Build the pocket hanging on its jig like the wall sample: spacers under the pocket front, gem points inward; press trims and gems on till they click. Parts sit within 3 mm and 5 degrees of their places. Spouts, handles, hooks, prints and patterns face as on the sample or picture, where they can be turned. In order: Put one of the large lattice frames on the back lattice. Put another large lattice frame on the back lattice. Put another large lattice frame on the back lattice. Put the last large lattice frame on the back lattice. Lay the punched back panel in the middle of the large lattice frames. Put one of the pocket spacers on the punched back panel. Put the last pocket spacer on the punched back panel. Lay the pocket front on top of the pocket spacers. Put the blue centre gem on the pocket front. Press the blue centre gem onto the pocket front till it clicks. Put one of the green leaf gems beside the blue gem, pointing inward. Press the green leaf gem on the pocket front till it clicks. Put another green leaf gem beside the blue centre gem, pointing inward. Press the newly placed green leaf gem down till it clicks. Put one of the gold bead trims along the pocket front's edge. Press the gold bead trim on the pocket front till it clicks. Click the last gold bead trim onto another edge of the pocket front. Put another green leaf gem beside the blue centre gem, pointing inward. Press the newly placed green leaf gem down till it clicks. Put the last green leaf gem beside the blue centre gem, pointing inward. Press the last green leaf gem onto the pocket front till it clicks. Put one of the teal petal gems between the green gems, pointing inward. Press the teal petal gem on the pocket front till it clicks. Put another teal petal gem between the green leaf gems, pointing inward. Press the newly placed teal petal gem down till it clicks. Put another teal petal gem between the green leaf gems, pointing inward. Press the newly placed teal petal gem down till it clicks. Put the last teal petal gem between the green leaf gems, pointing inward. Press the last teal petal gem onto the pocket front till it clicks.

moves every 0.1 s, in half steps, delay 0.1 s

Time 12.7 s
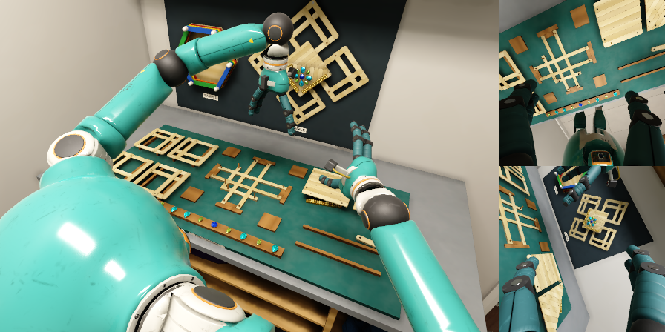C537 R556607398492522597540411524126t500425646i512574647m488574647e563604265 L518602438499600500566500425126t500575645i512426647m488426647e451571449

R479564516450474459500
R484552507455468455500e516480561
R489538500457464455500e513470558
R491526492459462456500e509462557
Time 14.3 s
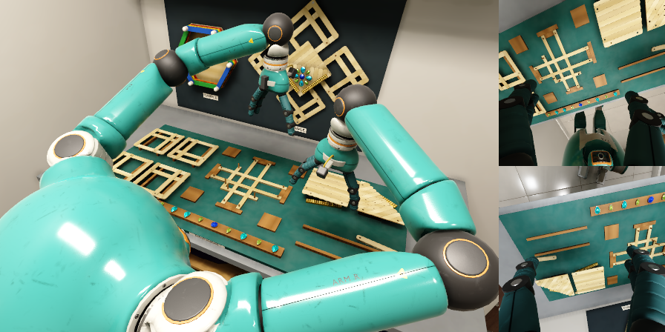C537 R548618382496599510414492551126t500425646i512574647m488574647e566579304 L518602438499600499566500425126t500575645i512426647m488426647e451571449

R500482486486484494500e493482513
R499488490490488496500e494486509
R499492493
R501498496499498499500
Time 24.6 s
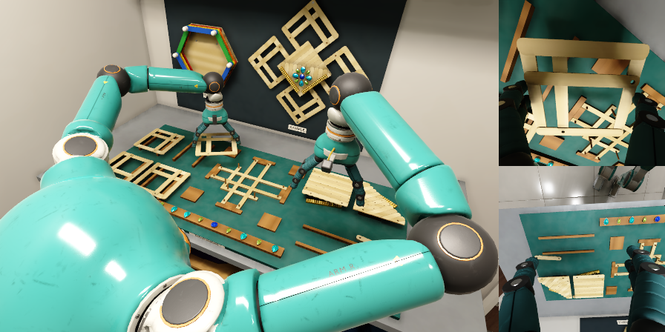C537 R548615378500600500409500542126t500425646i512574647m488574647e565575307 L475655488500600499600500502126t500582641i512418641m488418642e403587464

L582506474500568500500
L562520480501546499500
L538534487501524499500e540512500
L517534494500510500500
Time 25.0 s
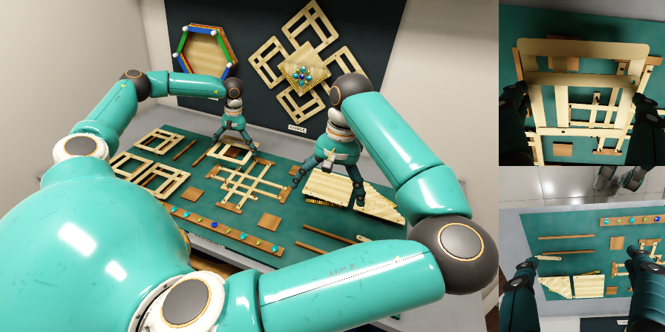C537 R548615378500600500409500542126t500425646i512574647m488574647e565575307 L490658484500600499592500460126t500582641i512418641m488418642e418591465

L507524499
L500514500
hold
hold
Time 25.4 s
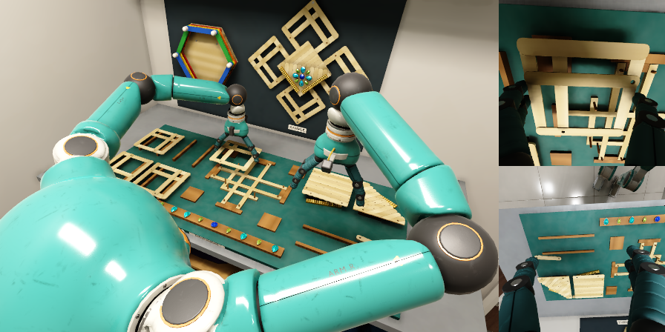C537 R548615378500600500409500542126t500425646i512574647m488574647e565575307 L492663483500600499591500458126t500582641i512418641m488418642e421593465

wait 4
L501500501
L503502506499500499500
L503504508
L501506510
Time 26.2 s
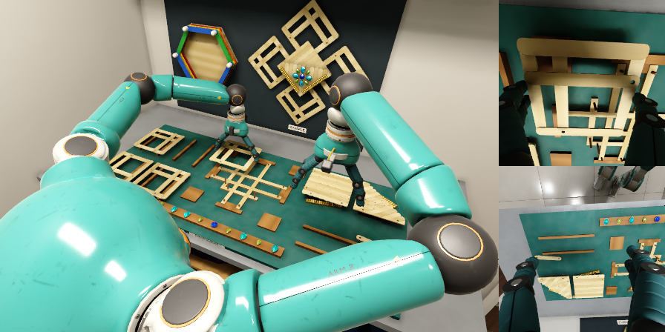C537 R548615378500600500409500542126t500425646i512574647m488574647e565575307 L492663484500600499591499458126t500582641i512418641m488418642e421593465

L501508507
L500510503
L500510500
L500510500
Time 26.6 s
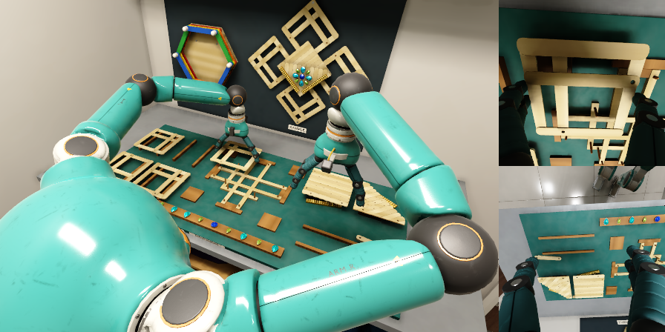C537 R548615378500600500409500542126t500425646i512574647m488574647e565575307 L492665485500600499591499458126t500582641i512418641m488418642e422594465

L500510500
L500512500
L500512500
L500510500
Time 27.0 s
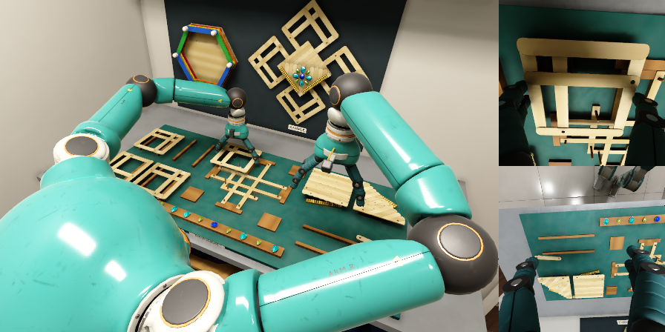C537 R548615378500600500409500542126t500425646i512574647m488574647e565575307 L492667485500600499591499458126t500582641i512418641m488418642e422595465

L500508500
L500508500
L500508500
L500508500
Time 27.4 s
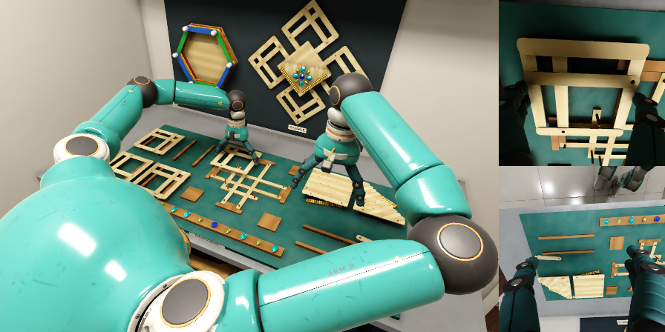C537 R548615378500600500409500542126t500425646i512574647m488574647e565575307 L492669485500600499591499458126t500582641i512418641m488418642e422596465

L500508500
L500508500
L500506500
L500504500
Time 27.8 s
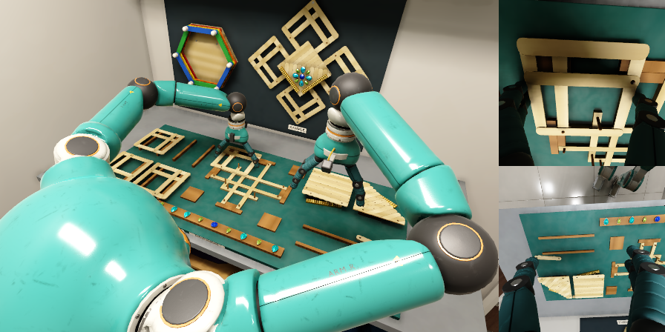C537 R548615378500600500409500542126t500425646i512574647m488574647e565575307 L492671485500600499591499458126t500582641i512418641m488418642e422597465

L500504500
hold
hold
L500500500
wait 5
Lt500498501i500503501m500502501
Lt500501500i500500501m500500501
Lt500502499i500498499m500498499
Lt500503498i500497498m500497498
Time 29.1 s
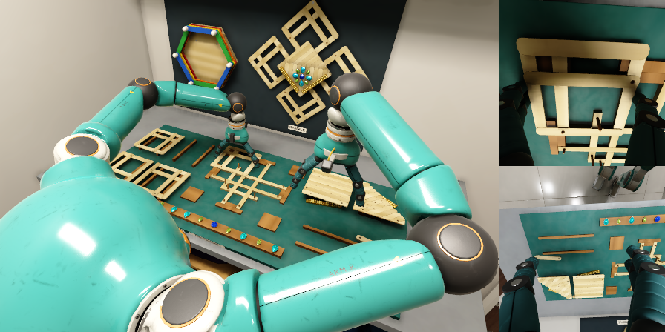C537 R548615378500600500409500542126t500425646i512574647m488574647e565575307 L492671485500600499591499458126t500583641i512417641m488417641e422597465

hold
Lm500498498
hold
Lt500501499
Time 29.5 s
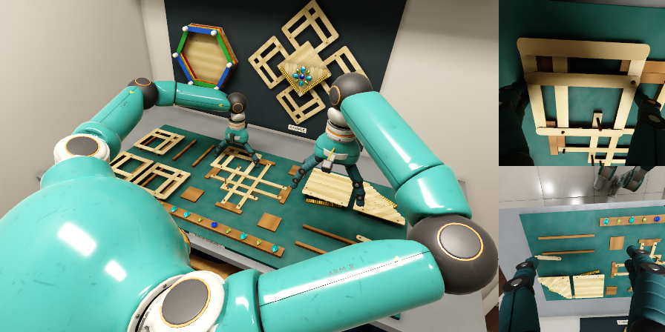C537 R548615378500600500409500542126t500425646i512574647m488574647e565575307 L492671485500600499591499458126t500586639i512415640m488415640e422597465

Lt500502499i500499500
Lm500499500
Li500499499
Lm500499500
hold
L500494500
L500486500
L500472500
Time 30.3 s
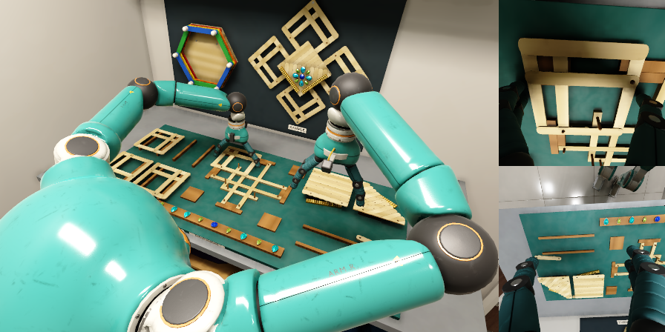C537 R548615378500600500409500542126t500425646i512574647m488574647e565575307 L492671485500600499591499458126t500588638i512414638m488413639e422597465

L500454500
L500442500
L499438499
L500448500
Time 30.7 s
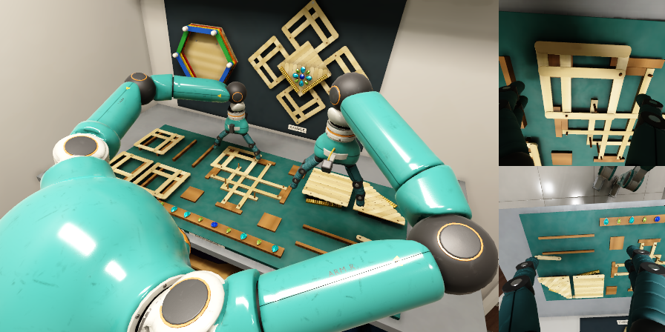C537 R548615378500600500409500542126t500425646i512574647m488574647e565575307 L492662485501600499591499458126t500588638i512413638m488413639e421593465

L500466500
L500482500
hold
L500498500
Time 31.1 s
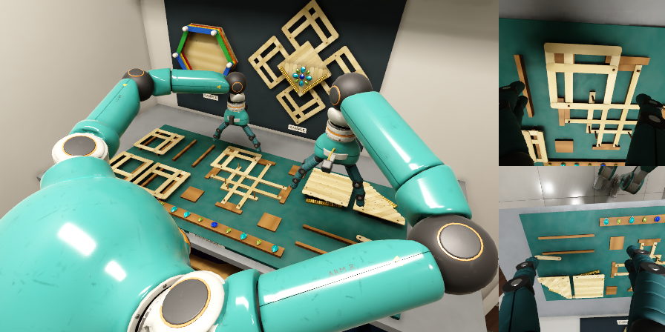C537 R548615378500600500409500542126t500425646i512574647m488574647e565575307 L492653485501600499591499458126t500588638i512413638m488413639e420590465

hold
hold
B500498504
B501493514
B502485528
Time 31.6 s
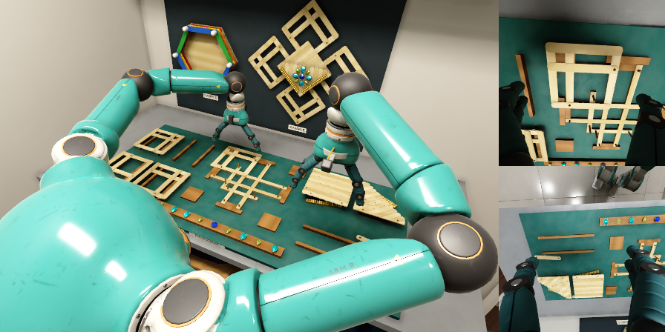C537 R548615379500600500409500541126t500425646i512574647m488574647e565575308 L491653485501600499591499458126t500588638i512413638m488413639e420590464

B504478542
B505472553
B506469559
B506469560
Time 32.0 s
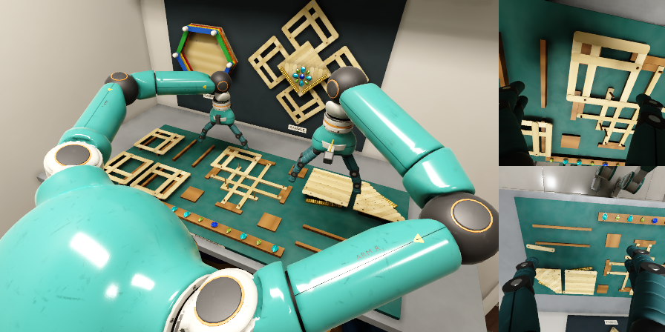C537 R548615387500600500404500528126t500425646i512574647m488574647e573575317 L478653485501600499596499471126t500588638i512413638m488413639e411590456

B505470558
B504473551
B504479541
B503486528
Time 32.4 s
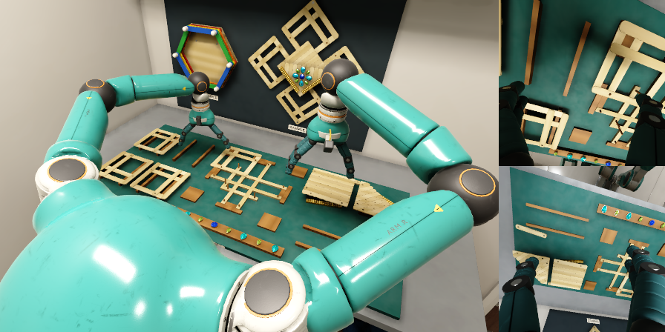C537 R547615398500600500401500512126t500425646i512574647m488574647e583575334 L461653482501600499599499487126t500588638i512413638m488413639e400590442

B501494513
hold
hold
hold
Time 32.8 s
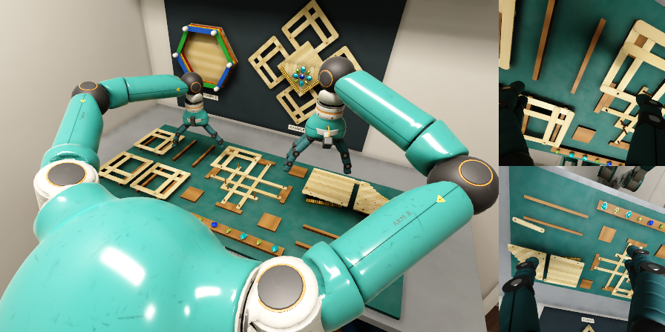C537 R546615400500600500400500508126t500425646i512574647m488574647e586575339 L457653482501600499600499491126t500588638i512413638m488413639e397590438

hold
hold
hold
E501500
E514500
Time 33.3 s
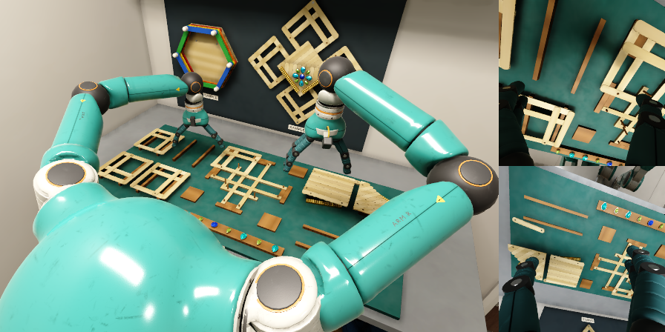C537 R546615400500600500400500508126t500425646i512574647m488574647e586575339 L457653482501600499600499491126t500588638i512413638m488413639e397590438

E541500
E571500
E590500
E589500
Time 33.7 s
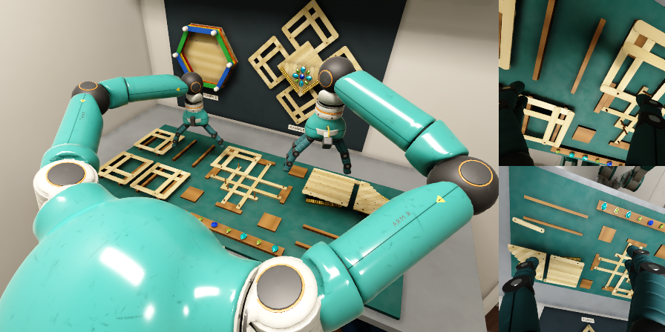C537 R546615400500600500400500508126t500425646i512574647m488574647e586575339 L458653482501600499600499491126t500588638i512413638m488413639e397590438

E566500
hold
hold
hold
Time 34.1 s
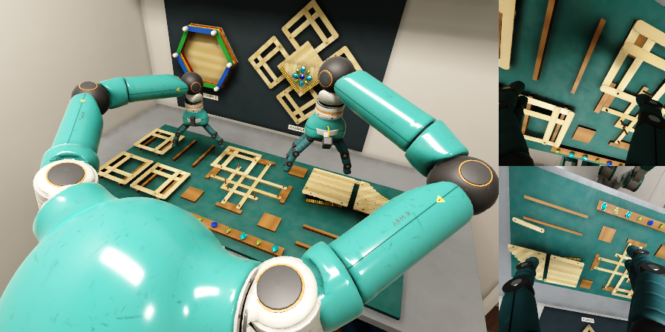C537 R546615400500600500400500508126t500425646i512574647m488574647e586575339 L457653482501600499600499491126t500588638i512413638m488413639e397590438

hold
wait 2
L498500498
L492500492500496500500t500502498i500498499m500498498
L484500484500488500500
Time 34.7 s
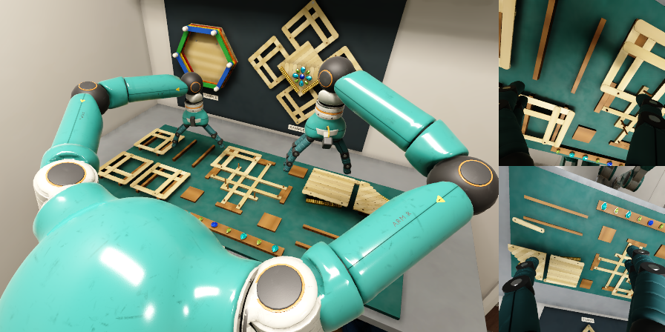C537 R546615400500600500400500508126t500425646i512574647m488574647e586575339 L457653481501600499600499491126t500588638i512413638m488413639e397590438

L471500469500472500500t500502498
L459500457500454500500
L450500446500438500500
L444502442500424500500
